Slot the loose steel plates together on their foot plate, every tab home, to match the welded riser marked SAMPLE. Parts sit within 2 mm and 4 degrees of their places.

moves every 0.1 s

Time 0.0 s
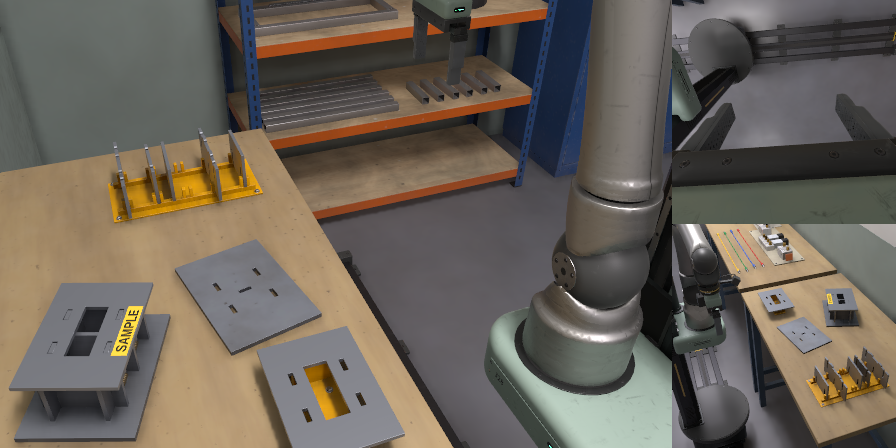C536 R540612511500600500464500593110e578543429

hold
B500497500
B500488500
B500477500
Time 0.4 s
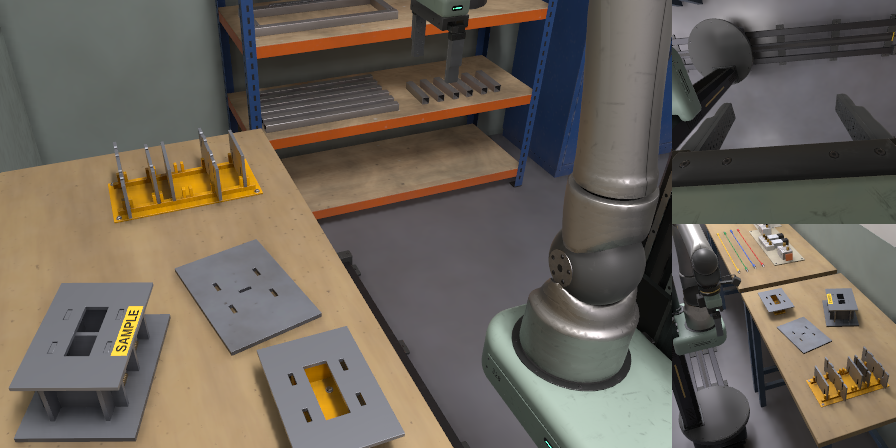C536 R539612514500600500464500593110e577543431

B500465500
B499456500
B499448501
B500442501
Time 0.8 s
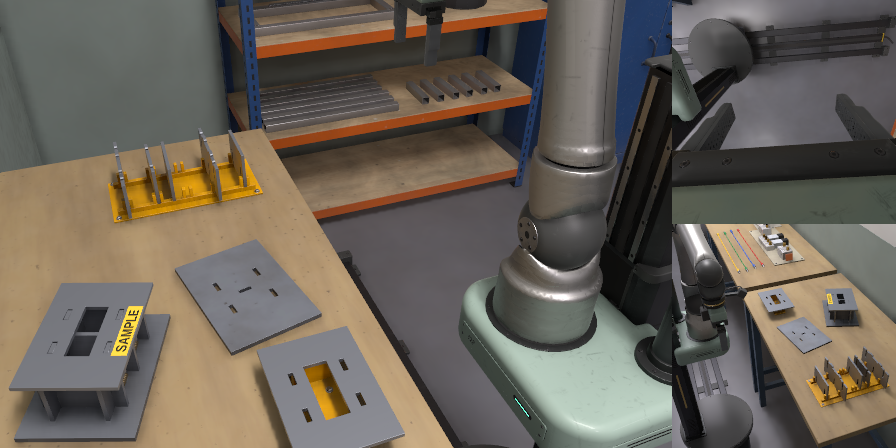C536 R532612533500600500463500593110e571543449

B500438500
B499437500
B499438500
B500440501
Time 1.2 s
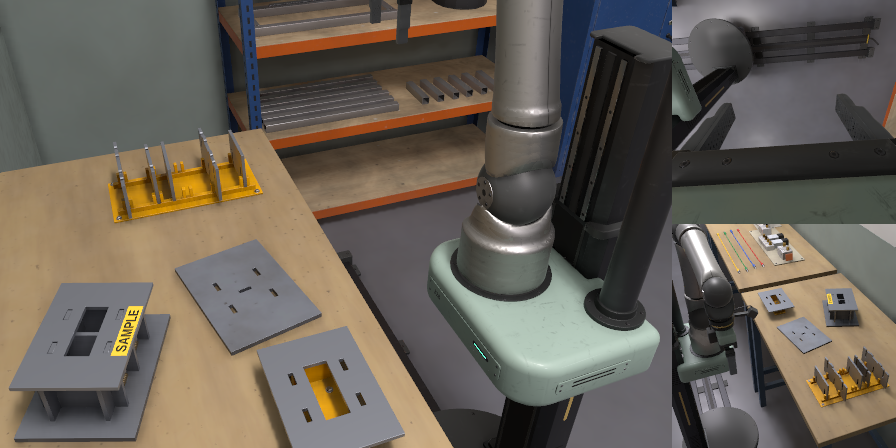C536 R521612560500600500463500593110e561543475

B500445501
B499452500
B499460500
B500470500
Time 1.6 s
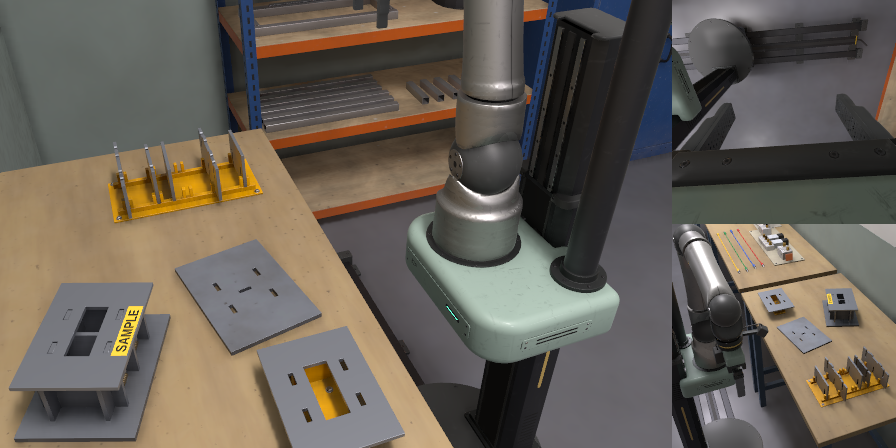C536 R514612579500600500463500593110e553543496

B500481500
B500492500
hold
hold
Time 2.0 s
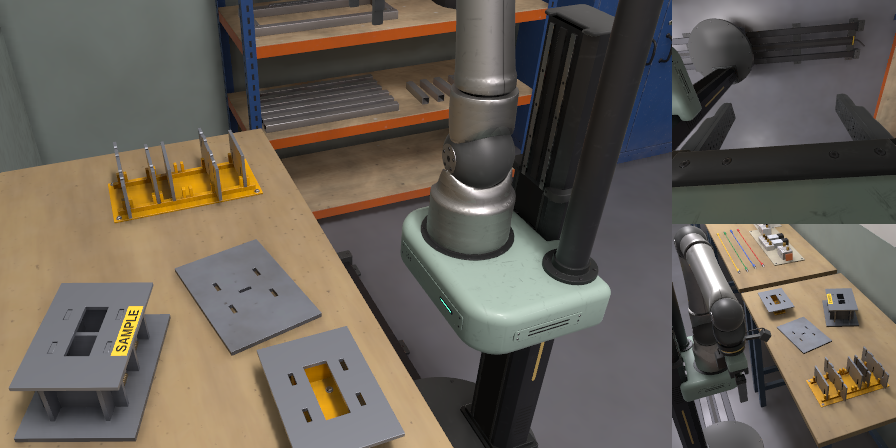C536 R513612582500600500463500593110e551543501

hold
hold
R494500496500498500500
R487500491500494500500
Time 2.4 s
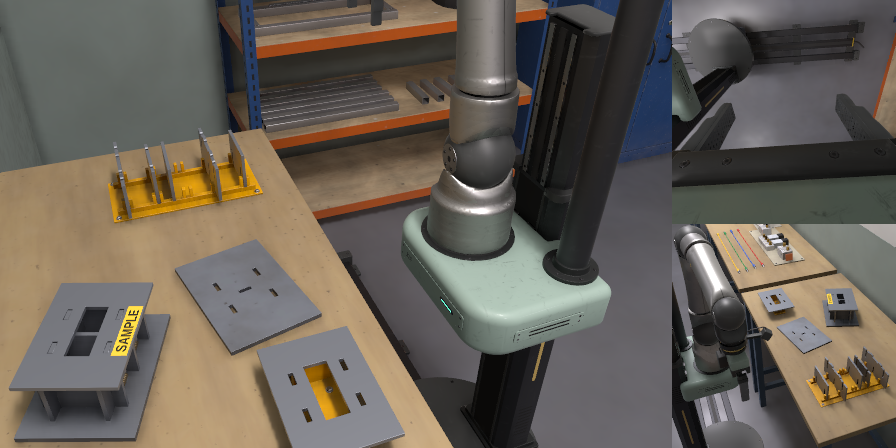C536 R511612581500600500461500592110e551543500

R476500484500489500500
R466500478500485500500
R459500474500483500500
R457500472500482500500
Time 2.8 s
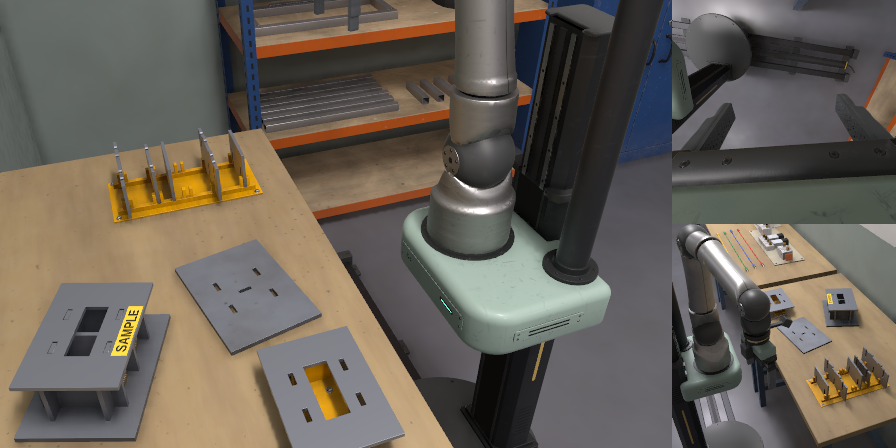C536 R495612570500600500441500580110e549543498

R456500471500481500500
R456500470500480500500
R456500471500481500500
R456500471499481501460
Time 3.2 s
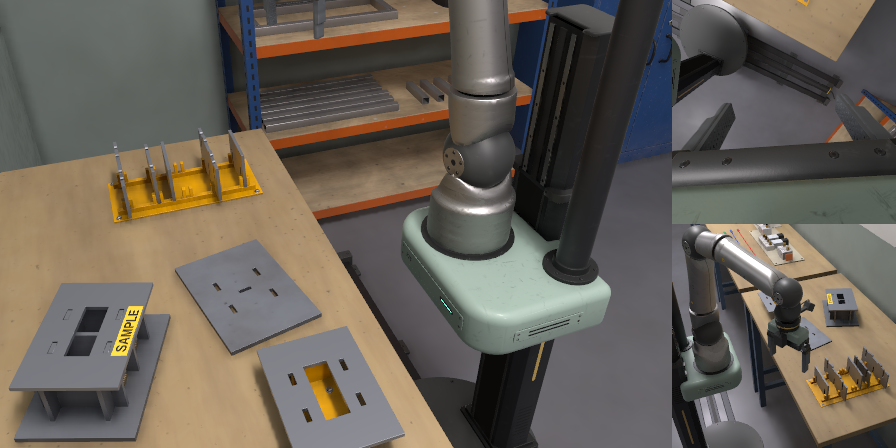C536 R476612557501600500419500559110e545543499

R455500471499481501460
R456501471500481500460
R456506471500481500460
R456512471500481501462e479507515
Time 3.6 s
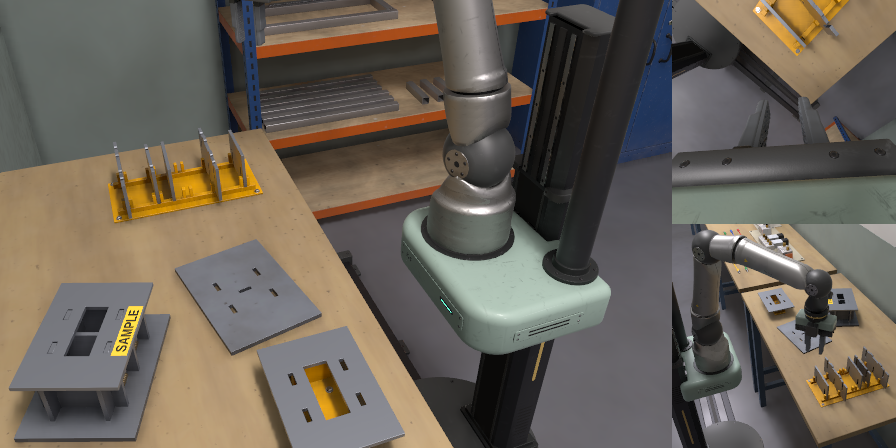C536 R456614544501600500405500533021e537546503

R456522471500480501500
R456530472500481500500
R455535471500481500500
R455537471500481501500
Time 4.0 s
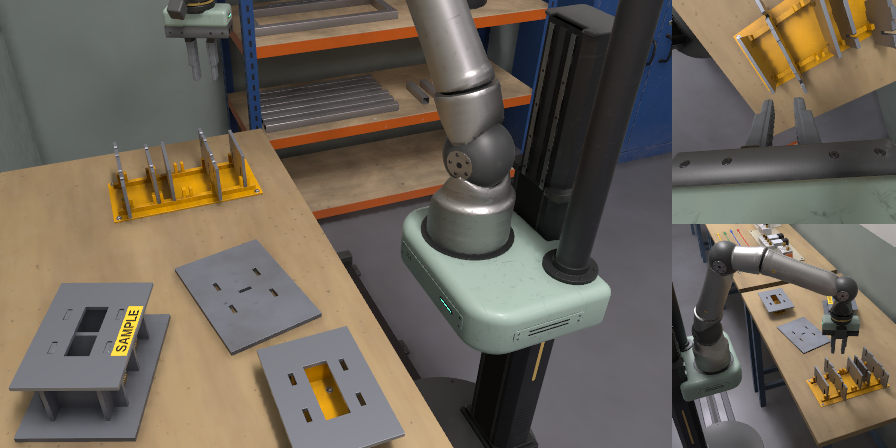C536 R436627531501600500400501503021e524551510

R457537471500481501500
R457537471500481501500
R458536473500482501500
R463533476500484500500
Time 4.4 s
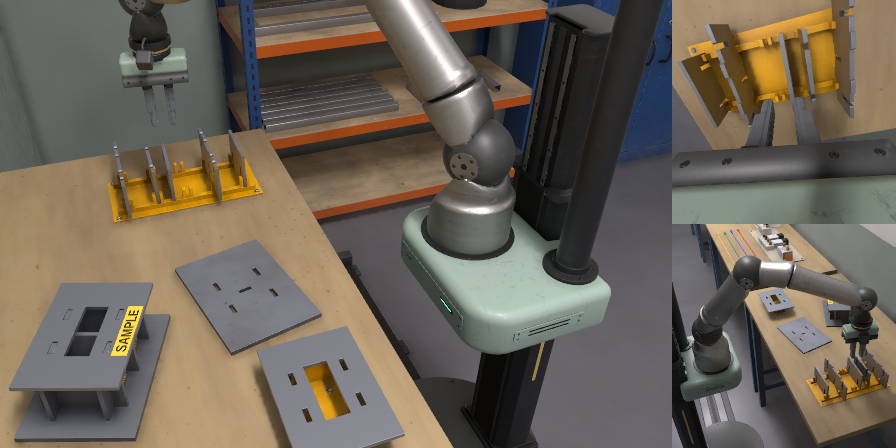C536 R417643518501600500403501475021e507561514

R473525483500488500500
R483515490500493501500
R493506496500497501500
R498502498
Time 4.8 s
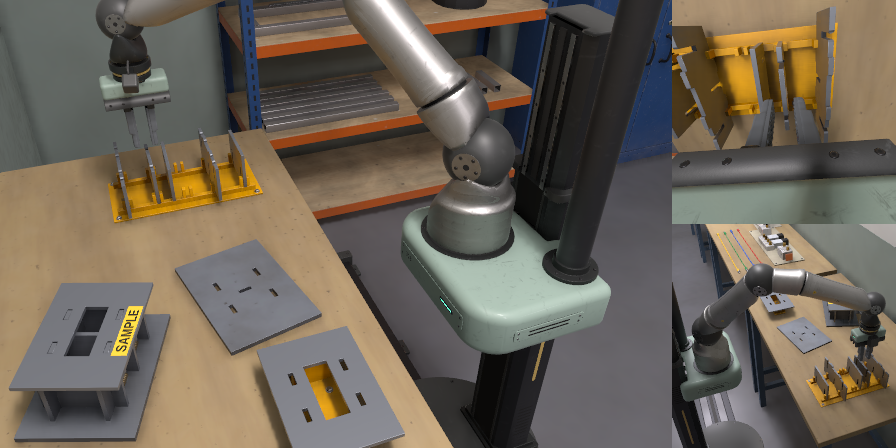C536 R411649514500600500406500465021e498568514

hold
hold
R500504500
R501508500500499500500
R501514499
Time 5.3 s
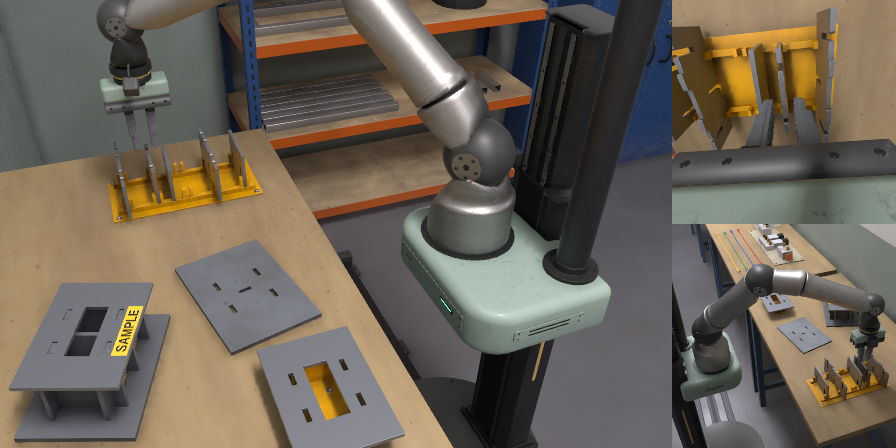C536 R411651514500600500406500465021e498568514

R500519499
R500521500
R500520501
R500516500
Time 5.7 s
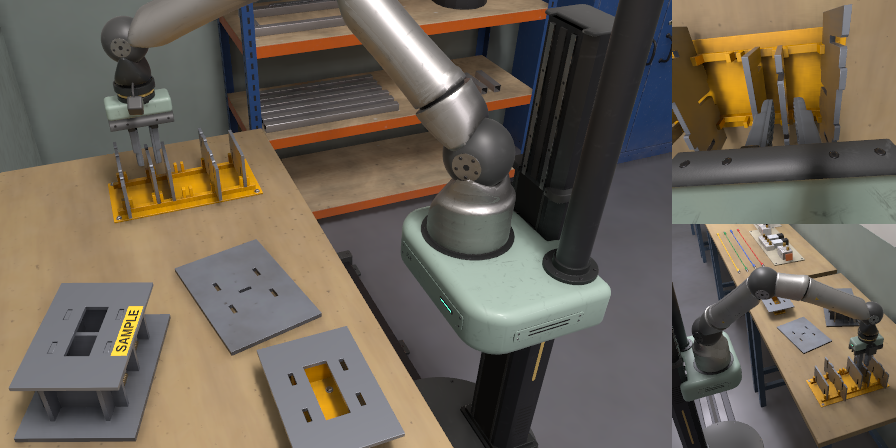C536 R411660514500600500407500464021e496570515

R500512500
R500506500
hold
R500500500
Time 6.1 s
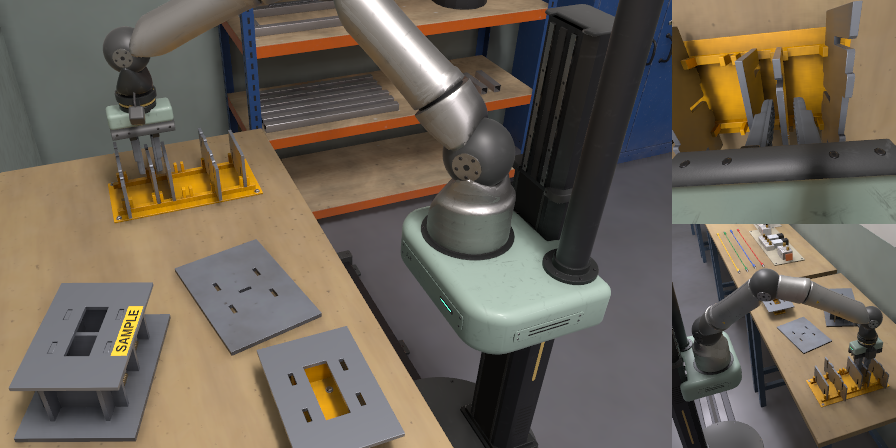C536 R411663514500600500407500464021e495571516

R500500500500500501479
hold
R500500500500500500500
hold
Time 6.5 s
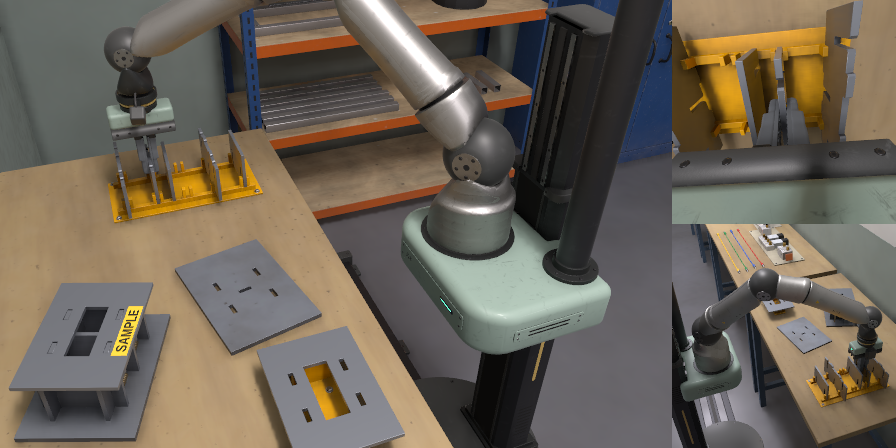C536 R411663514500600500407500464006e495571516

hold
hold
R500493500
R500484500
R500471500
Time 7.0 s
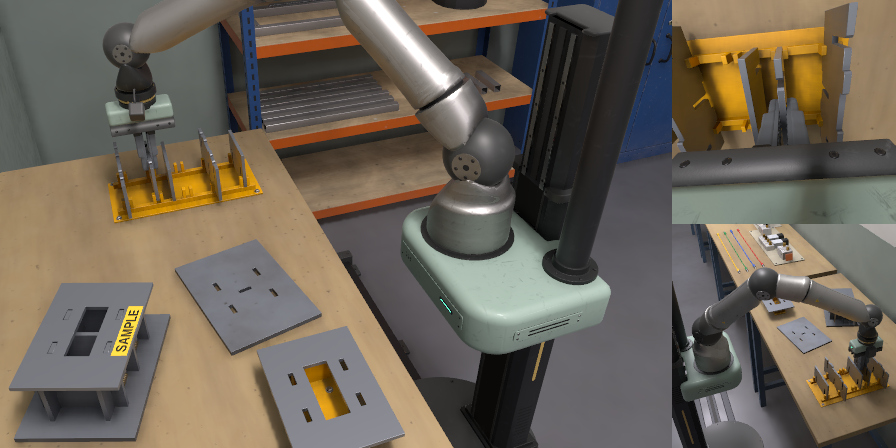C536 R411660514500600500407500464006e496570515

R501461499500501500500
R505456493500504500500
R511457485500508500500
R519465474500514500500
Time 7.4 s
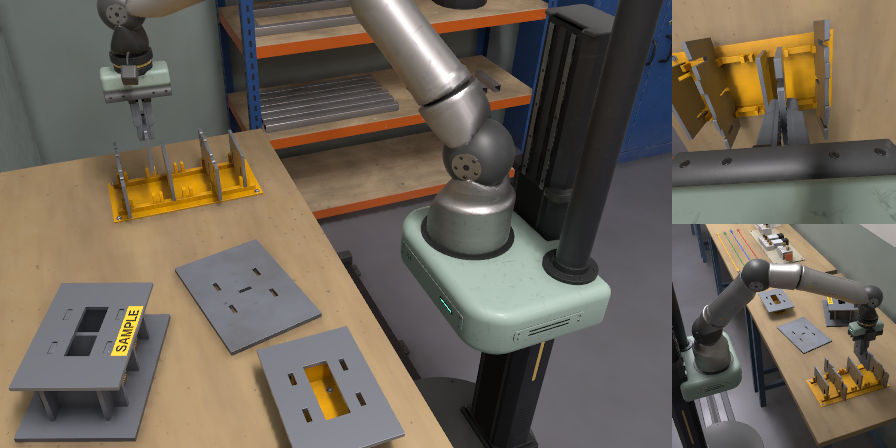C536 R413642511500600500404500471006e502564511

R526475465500519500500e525478482
R529486460500522499500
R530495458500523499500
R531499457500524500500
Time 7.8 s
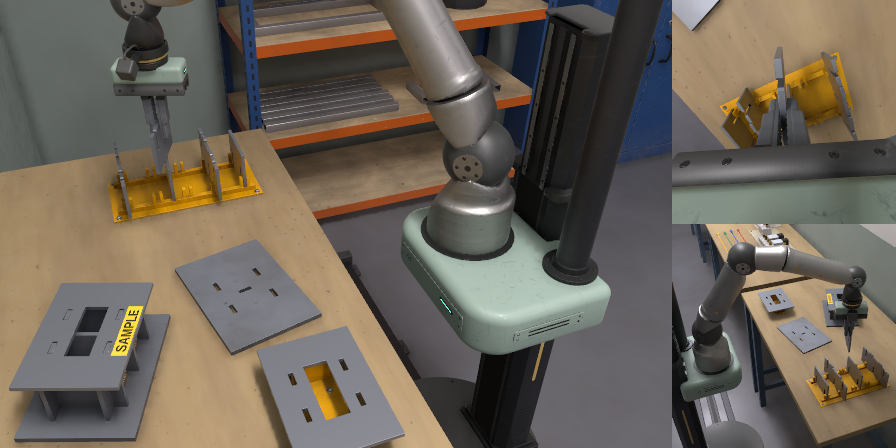C536 R426636494500600500400500503006e513554502

R532499457500524500500
R531499458500523500500
R530502458500523500500
R531509458500523499500
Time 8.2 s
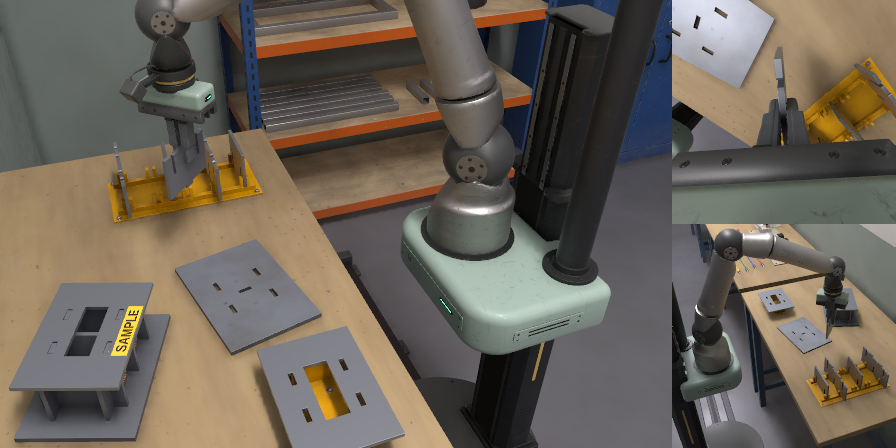C536 R440636475499600501408499539006e524548492

R531518458499523499500
R531527458499524500500
R531532458500524500500
R529534460500522500500
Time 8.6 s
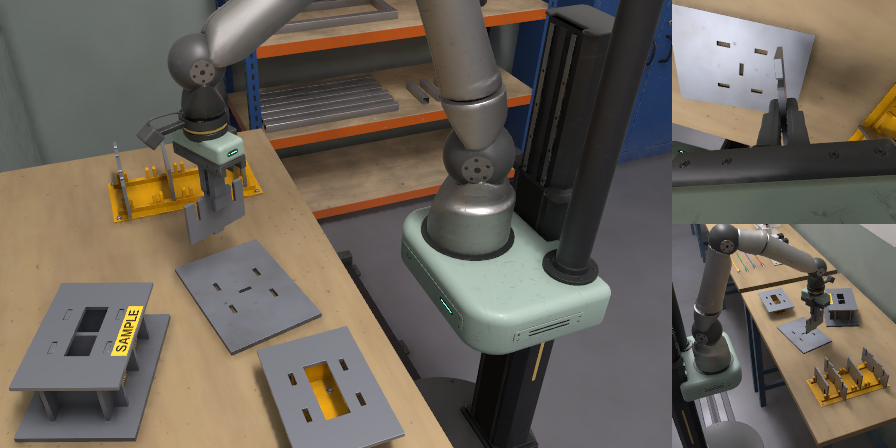C536 R454648456500600500428499569006e528546486

R526531465500519500500
R519522475500514500500
R511514485499509499500
R505506493499505499500
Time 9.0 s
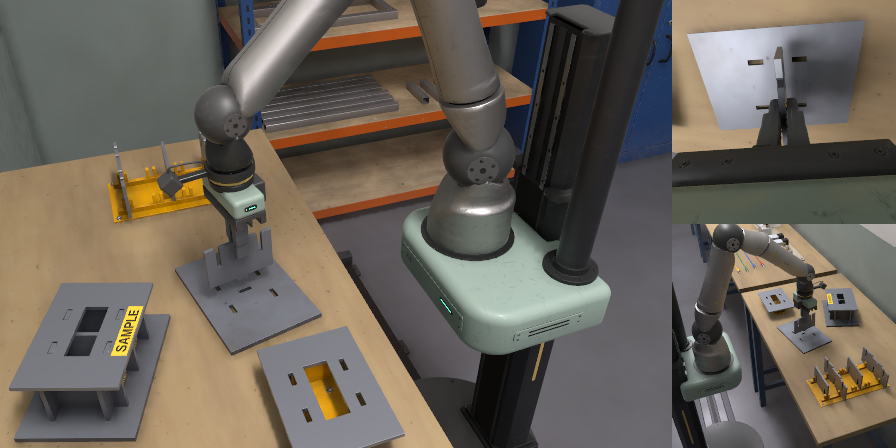C536 R462659444500600500445500584006e525547482

R502501498
hold
hold
R500502500
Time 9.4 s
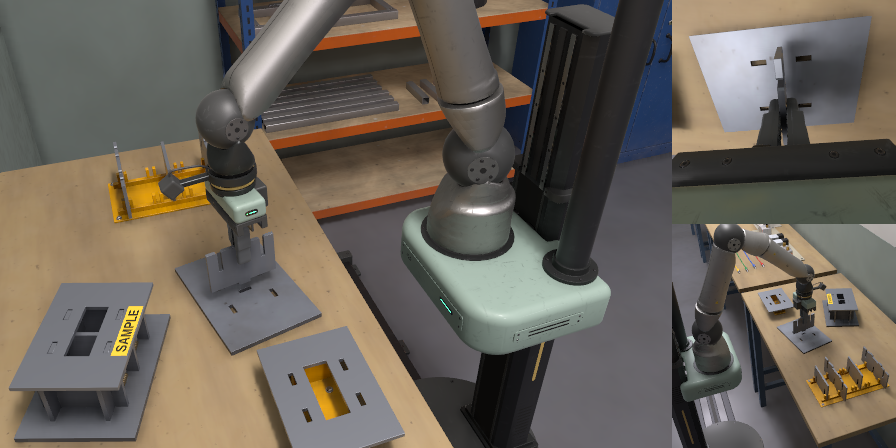C536 R463660443500600500447500585006e525547482

R500505500500499501500
R500507500
R500506500
R500506500
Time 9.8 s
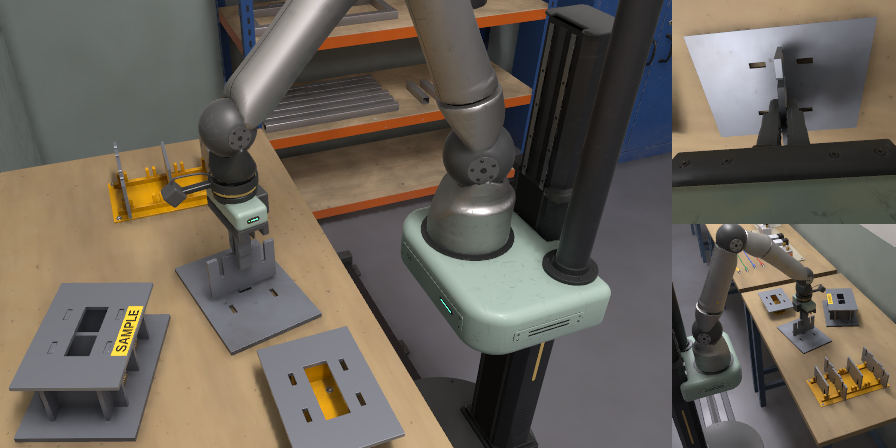C536 R463663443500600500446500584006e524548481

R500505500
R500504500
R500503500
R500502500
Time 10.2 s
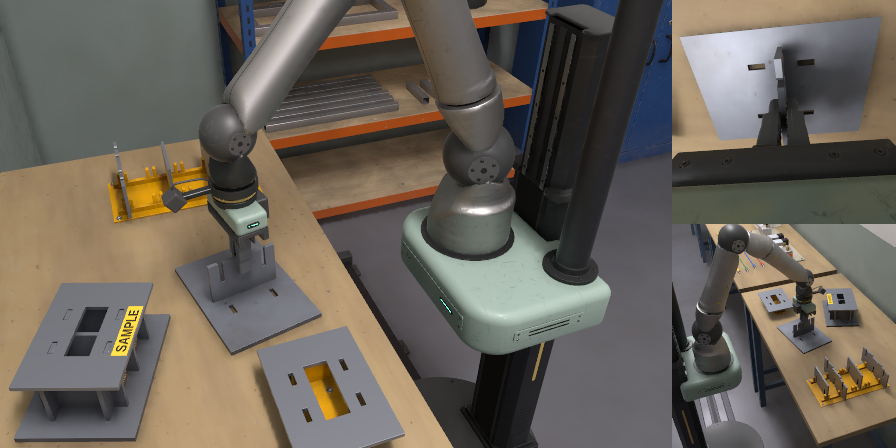C536 R463665443500600500446500584006e522549481

hold
hold
R500501501500500500516
hold
hold
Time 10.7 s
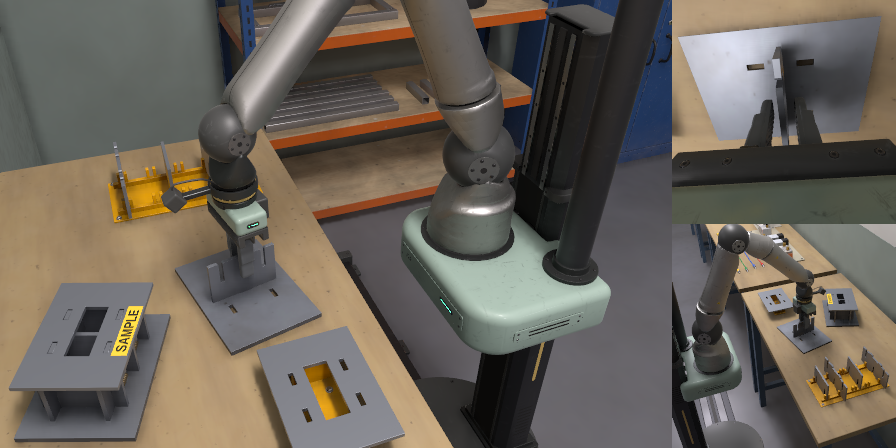C536 R463665444500600500446500584022e522549481

hold
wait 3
R500493499
R500485500
R500474500
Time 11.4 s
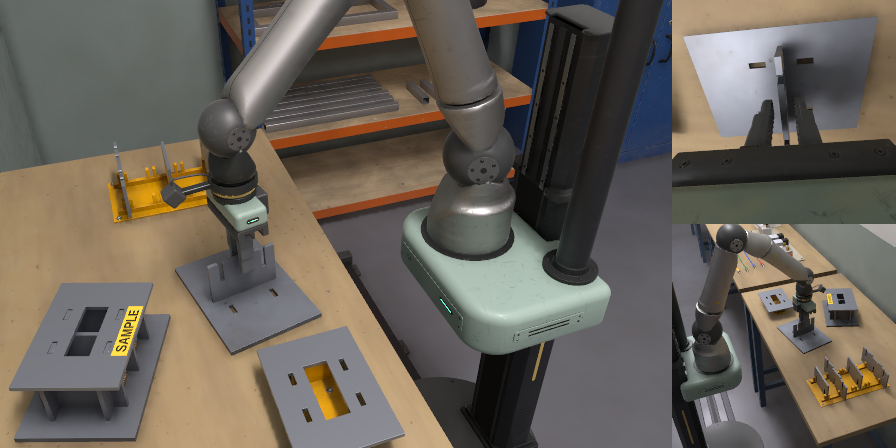C536 R463662443500600500446500584022e524548481

R498467502500501500500
R492471508500506500500
R485481515500512500500
R476491523500520500500
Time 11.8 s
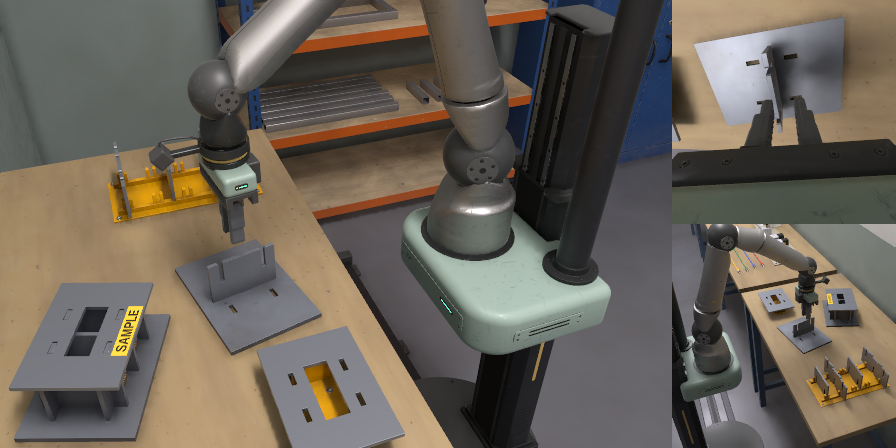C536 R459650447499600500454500589022e530546482

R468497531500526500500
R463500536500529500500e477507511
R463501536500530500500
R463500537500530500500
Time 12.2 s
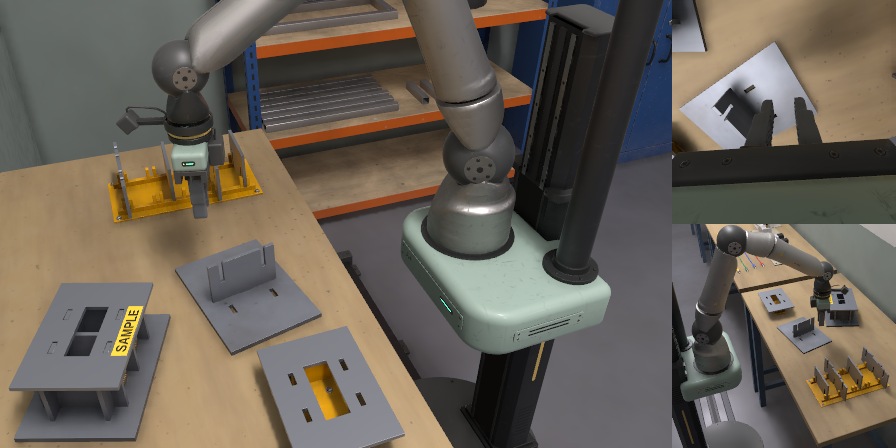C536 R444649462500600500496500600022e521549486

R463500536500530500500
R463500536500530500500
R463500536500530500500
R463500537500530501500
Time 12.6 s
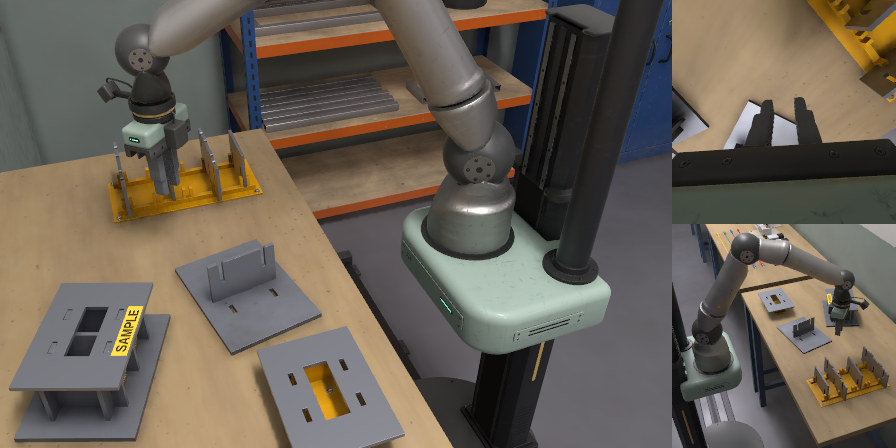C536 R427649478500600500542500591022e509554490

R463501537501530501500
R463501536500530500500
R463500535500529500500
R465500535501528501500
